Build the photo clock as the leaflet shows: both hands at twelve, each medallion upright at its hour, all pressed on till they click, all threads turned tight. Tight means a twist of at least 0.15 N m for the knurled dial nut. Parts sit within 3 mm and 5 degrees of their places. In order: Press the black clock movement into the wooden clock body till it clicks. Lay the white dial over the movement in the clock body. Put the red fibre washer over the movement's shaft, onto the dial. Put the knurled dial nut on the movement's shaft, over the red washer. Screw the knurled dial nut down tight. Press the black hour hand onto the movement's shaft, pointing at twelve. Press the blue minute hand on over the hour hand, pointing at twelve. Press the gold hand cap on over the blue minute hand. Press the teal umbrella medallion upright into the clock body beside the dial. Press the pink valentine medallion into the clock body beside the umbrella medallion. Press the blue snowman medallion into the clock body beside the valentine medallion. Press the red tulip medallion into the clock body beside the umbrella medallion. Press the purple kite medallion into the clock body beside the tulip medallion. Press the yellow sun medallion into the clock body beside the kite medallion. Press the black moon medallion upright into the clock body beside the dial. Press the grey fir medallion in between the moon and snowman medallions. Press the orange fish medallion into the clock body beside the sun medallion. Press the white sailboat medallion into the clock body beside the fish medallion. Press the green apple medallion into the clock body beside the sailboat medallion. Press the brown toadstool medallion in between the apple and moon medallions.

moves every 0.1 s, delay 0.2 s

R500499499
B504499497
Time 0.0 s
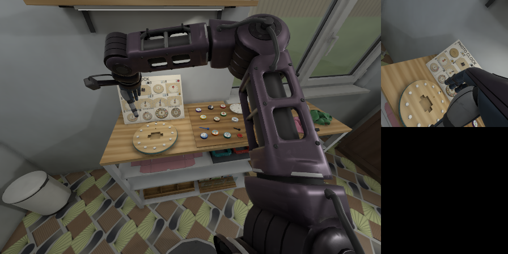C542 R449561342500600500450500587080t513490603i518589604m503590605r489590602l476588586e529513318

B513495489
R499500500 B525490478
R499502503 B537486468
B547482459
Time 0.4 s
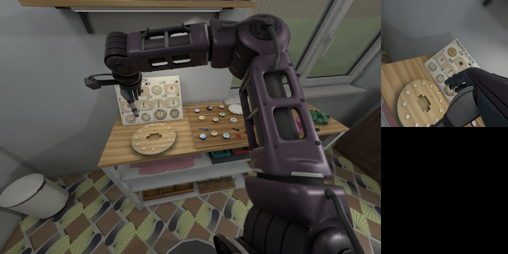C542 R449560342500600500450500587080t513490603i518589604m503590605r489590602l476588586e529514320

B555478452
B559475449
B561475448
B559476448
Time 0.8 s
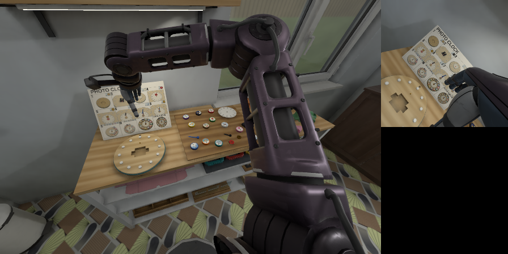C542 R449561342500600500450500587080t513490603i518589604m503590605r489590602l476588586e530513318

B555478452
B547481459
B537485468
B525490478
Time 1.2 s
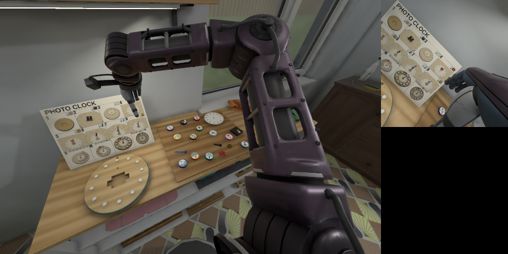C542 R449561341500600499450501587080t513490603i518589604m503590605r489590602l476588586e529513317

B513495489
hold
hold
hold
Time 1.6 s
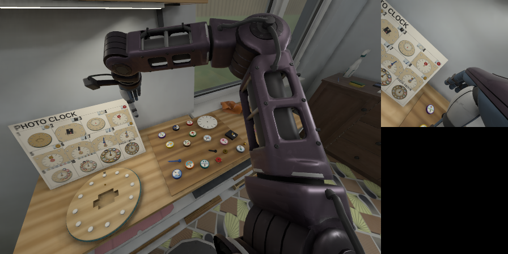C542 R449561341500600499450500587080t513490603i518589604m503590605r489590602l476588586e529513317

hold
hold
hold
hold
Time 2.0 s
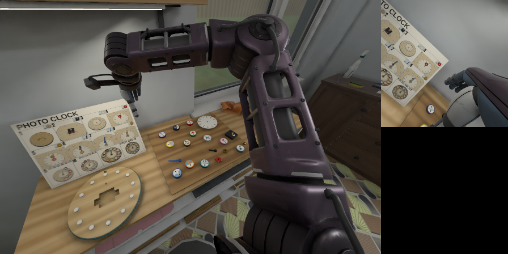C542 R449561342500600499450500587080t513490603i518589604m503590605r489590602l476588586e529513318

R510504502500504500500
R523509508500508500500
R540516516500514500500
R551520520500518500500
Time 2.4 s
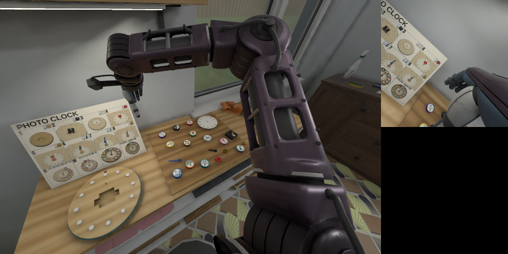C542 R453562343500600499454500589080t513490603i518589604m503590605r489590602l476588586e532514319

R557524522500520500500e539511501
R558524522500520499500e538512499
R558524522501520499500e537514498
R558524523500521499500e536517498
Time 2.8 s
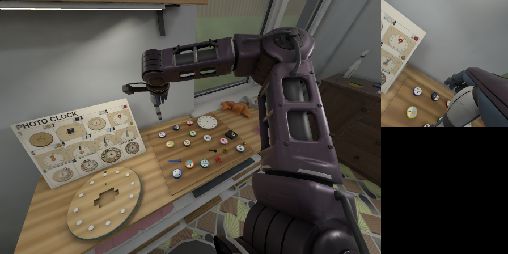C542 R474571352499600499478500598080t513490603i518589604m503590605r489590602l476588586e546518319

R559524523500521499500e535518497
R558524523500521499500e533520496
R558525523501521499500e531521495
R558525523501521499500e529521494
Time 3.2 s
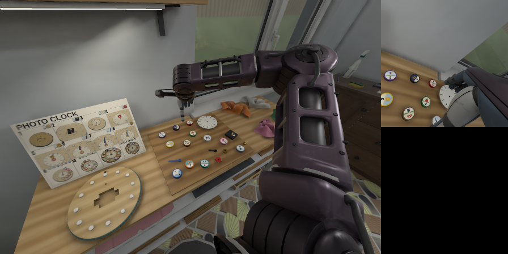C542 R497581362499600500506500600080t513490603i518589604m503590605r489590602l476588586e560526318

R558524523500520499500e526520493
R558524523500520500500e523519493
R558524523500521500500e520518493
R558524523501521499500e516516494
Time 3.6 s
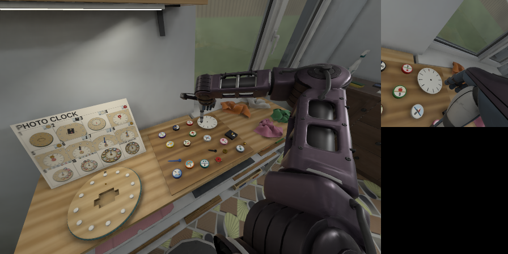C542 R520591371500600499533501594080t513490603i518589604m503590605r489590602l476588586e570534316

R558524523501521499500
R558523523501520499500
R557523523500520499500
R554522522500519499500
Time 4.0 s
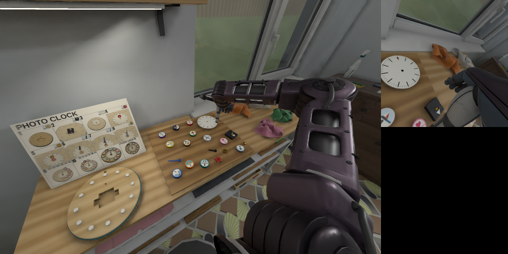C542 R542600381500600500558500581080t513490603i518589604m503590605r489590602l476588586e576540314

R543517517501515500500
R529512511501511500500
R514505505
R504501502
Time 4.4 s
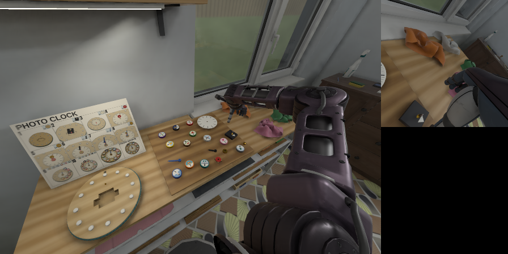C542 R560608387500600499574501567080t513490603i518589604m503590605r489590602l476588586e576544314

hold
hold
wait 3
R498498498
hold
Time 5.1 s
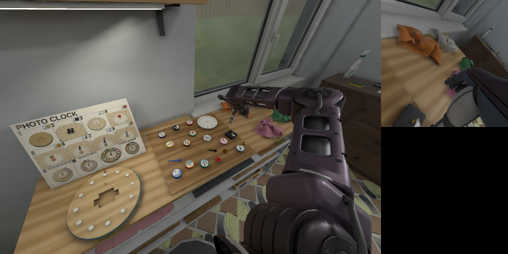C542 R561608388500600500575500566080t513490603i518589604m503590605r489590602l476588586e575545315

hold
hold
R500500499
R500505499e500508501
R499512499e500515500
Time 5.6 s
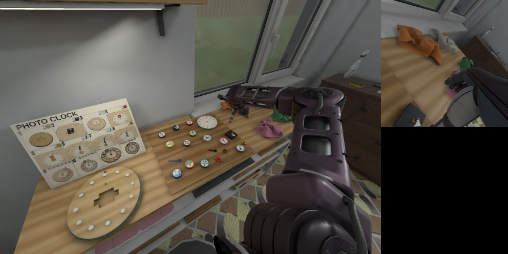C542 R561608388500600500575500566080t513490603i518589604m503590605r489590602l476588586e576545315

R499518499e500520500
R499517499e500519500
R500511499e500513501
R500504499
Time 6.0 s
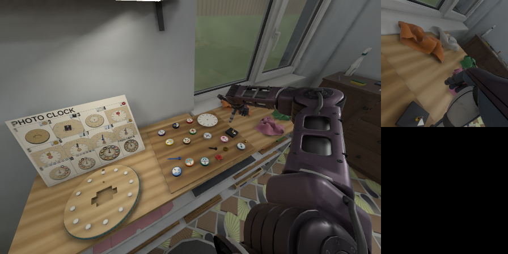C542 R561608388500600500575500566080t513490603i518589604m503590605r489590602l476588586e576545315

hold
R499499499
hold
hold
hold
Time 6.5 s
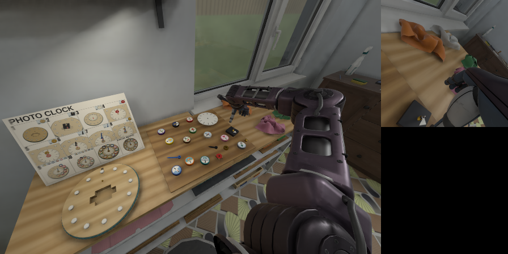C542 R561608388500600500575500566080t513490603i518589604m503590605r489590602l476588586e576545315

Ri499500500m500493500r500498500
Ri497500500m500474495r500479500l501492504
Ri496500500m501455478r501454487l503466504
Ri496500500m502457461r502450465l506448486
Rm501475464r502467455l505456465
Rm501492482r501490469l503479463
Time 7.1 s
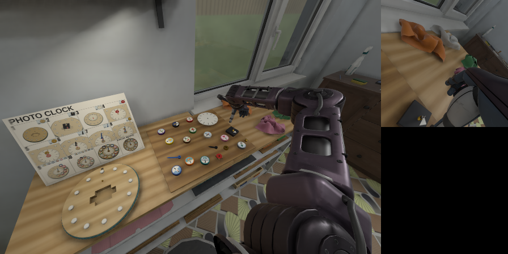C542 R561608388500600500575500566068t513490603i515589604m504552593r490555597l478565592e576545315

Rm500498494r501499486l500497477
Rm500499497r500500496
R500501499t500506501i500495501l500500496
R500508497503500502500t500510501
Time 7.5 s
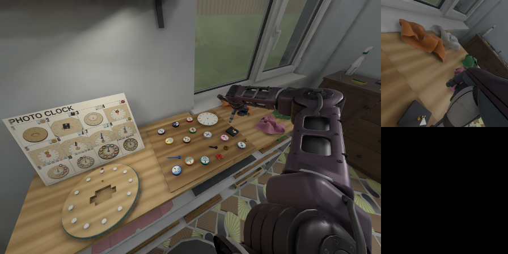C542 R561608388500600500575500566060t513489603i513588604m505537565r492534557l482533552e576545315

R501517496505500504500t500508501i500495501r500500499e511513493
R502528494508500507500t500505500i500499499e516521490
R503532494509500508500i500501499e517523489
R503528495508500507500i500503498e513518491
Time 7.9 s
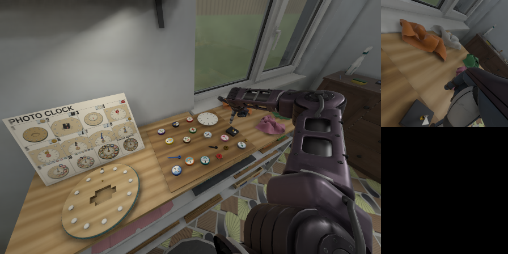C542 R561612388497600504575500566046t513498605i513579607m505536563r492534556l482532550e579549313

R502519496506500505500i500503498e508511494
R500509497i500503498e504505497
Rt500502500i500506498
Rt500511501i500497501m500500499r500500499l501501499
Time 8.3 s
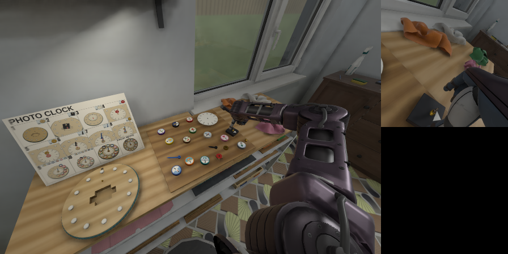C542 R562622386488598514575500566044t513500604i513577607m505536563r492534555l482532550e582554310

Rt500499500i500503498m500501500r500499500l501500500
R500500500t500497500r500500501
R499507501i500503498r500500501l500500501
R498519502500499500500
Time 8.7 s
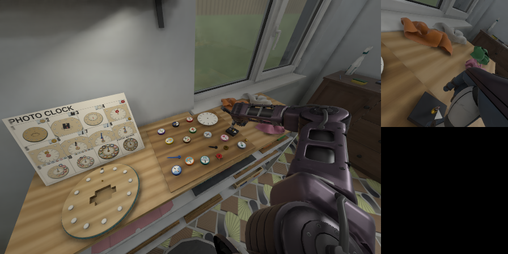C542 R562622386488598514575500566043t513502605i513578606m505537562r492533555l482532550e582554310

R498526502m500499500
R499525501
R499516499
hold
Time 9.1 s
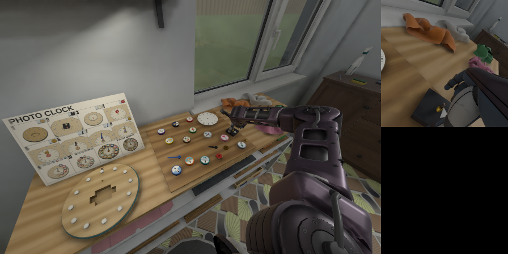C542 R562630387488598514574500567046t513500605i513579605m505537563r492534556l482533550e579556312

hold
R500499499
hold
Rt500505500i500494500
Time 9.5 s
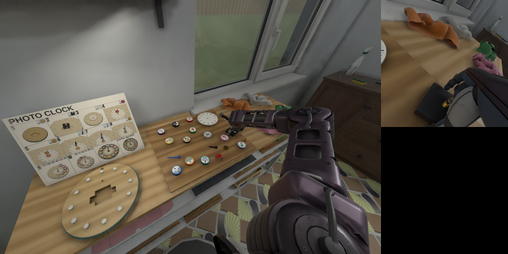C542 R562633387488598514574500567045t513499605i513579605m505536563r492534556l482533550e579557313

hold
Ri500494500
Rt500504500i500494500
Rt500504500i500494500
Ri500495500
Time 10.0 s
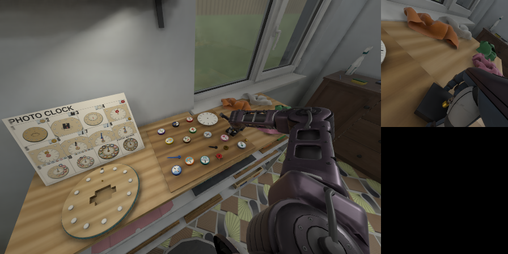C542 R562633387488598514575500567036t513505604i513571605m505536563r492534556l482533550e579557313

Rt500506500i500493500m500500499r500500499
Rt501518499i501481498m500500498r500500497l500500498
Rt502530496i503471494m500500497
Rt502531495i503471493l501500498
R499497499t502533493i503470492m500500497r500500498l501501498
R499490499r500500498
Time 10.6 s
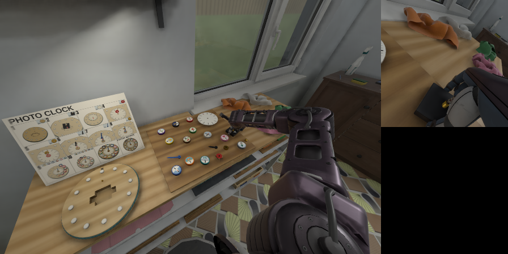C542 R562633387488598514575500567034t513506605i514568605m505536560r492534553l482533548e579557313

R499481499m500500497r500500498l500500498
R500473499t502531494r500500498l500500498
R500472499
R500480499t502532494m500500498r500500498l500500498
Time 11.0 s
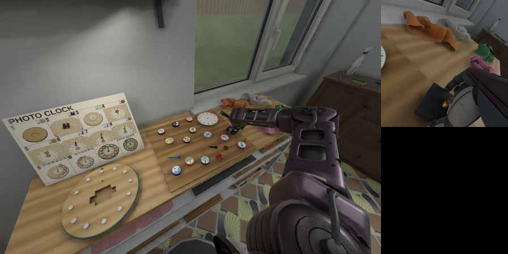C542 R562627387488598514574500567033t513507605i513569605m505536557r492534551l482533546e581556311

hold
R499499500
Rm500501498r500501498l500501499
hold
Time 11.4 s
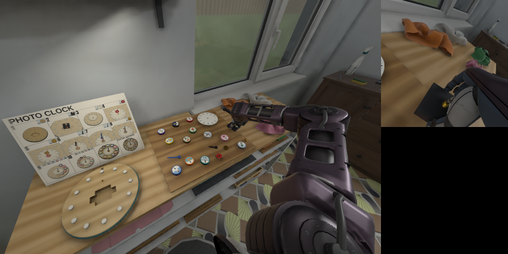C542 R562622387488598514575500567033t513507605i513569605m505536555r492534549l482533544e582555310

R493499495501496500500
R482498489501490500500
R467497480500481500500
R452497471500473500500r499501499l500501499
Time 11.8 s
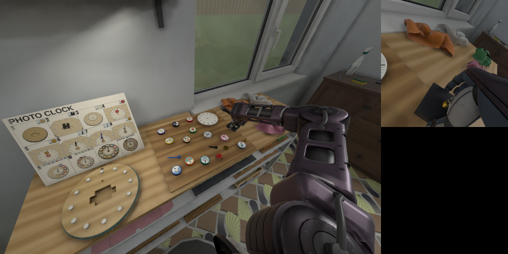C542 R559622386487598514571499571034t513507605i513569605m505537553r492535548l482534543e583555309

R441497465500467500500
R436497461500464500500e505499496
R433497460499463501500e500497501
R433498460499462501500e496497505
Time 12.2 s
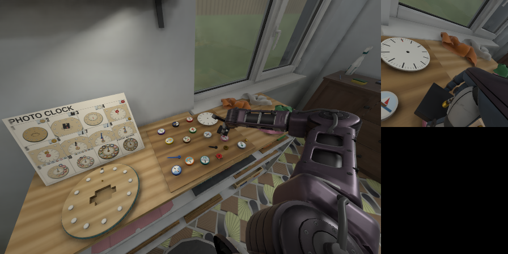C542 R538621373483598508537499593034t513507605i513569605m505537553r491535547l482535542e586555307

R433499460499462500500e491498510
R433499461500462500500e484497514
R432499461500462501500e477495518
R432500461499463501500e472495522
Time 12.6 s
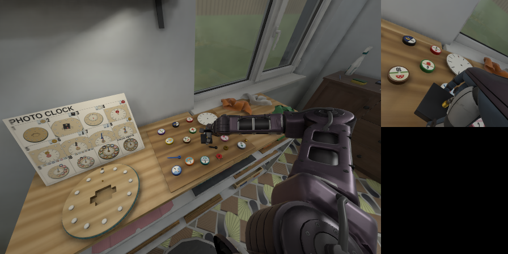C542 R513621358482598498487499599034t513507605i513569605m505537553r491535547l481535542e582554310

R432500460499463500500e464494525
R432501460500462500500e459491526
R432501459500462500500
R432501460500462501500
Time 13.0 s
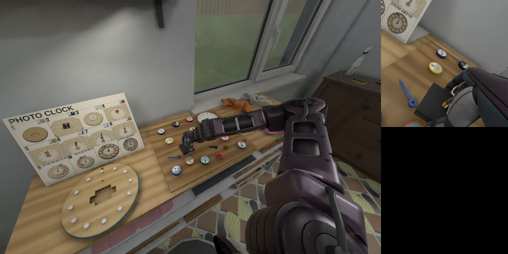C542 R487621342485598490441500581034t513507605i513569605m505537553r491535547l481535542e569551320

R432502460499462501500
R432502461499462500500
R431502460500463500500e427494512
R431503460500463500500e430507506
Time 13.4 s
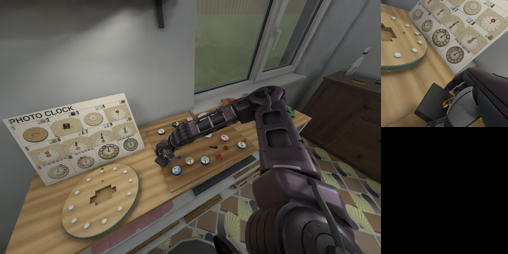C542 R462622327492598483409500542034t513507605i513569605m505537553r491535547l481535542e545547328

R431504459500463501500e432522500
R431504460500462501500e433530494
R433504460500464501500e433538487
R437504461499465501500e434539479
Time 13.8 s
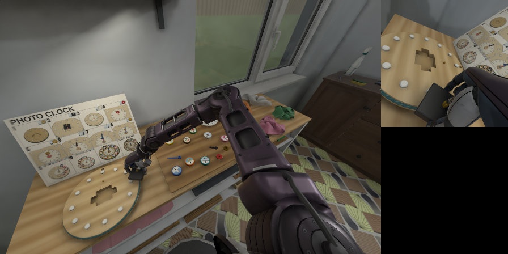C542 R436624312501598482400500493034t513507605i513569605m505537553r491535547l481535542e518553329

R448503466499471501500
R463502475500479501500
R479501486500488501500
R491501494
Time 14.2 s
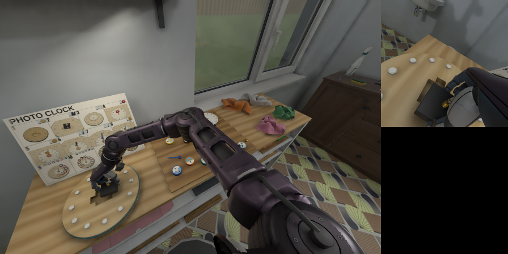C542 R416625299508598482411500455034t513507605i513569605m505537553r491535547l481535542e496566320

hold
hold
hold
hold
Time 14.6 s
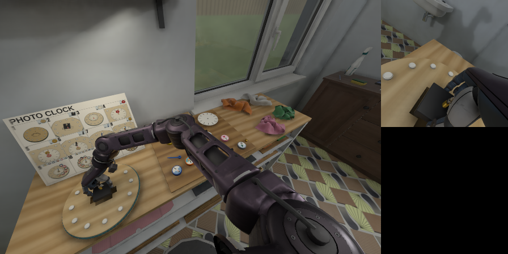C542 R413626298508598482413499452034t513507605i513569605m505537553r491535547l481535542e493567318

hold
R501499499
hold
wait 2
R500502495501499506500
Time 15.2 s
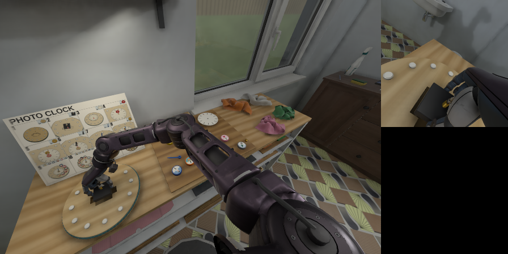C542 R414625298508598482412499452034t513507605i513569605m505537553r491535547l481535542e493567319

R499505492502498511500
R500506493502498512500
R501505496502499508500
R502504498501500505500
